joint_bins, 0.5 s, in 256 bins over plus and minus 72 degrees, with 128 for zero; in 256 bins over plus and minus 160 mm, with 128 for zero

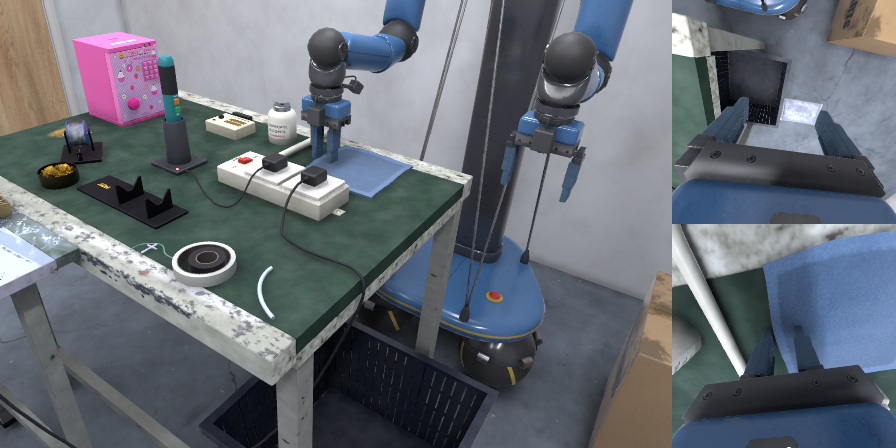R joints -3 7 96 0 -103 3, 479 -196 764, 0 0 -100, 0 100 0, 30. L joints 3 2 111 0 -113 -3, 434 235 809, 0 0 -100, 0 100 0, 94. Torso joints 640. Camera 1307 390 1210, -71 -47 -52, -57 82 4

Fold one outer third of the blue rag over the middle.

128 128 128 128 128 128 60 128 128 128 128 128 128 255 128
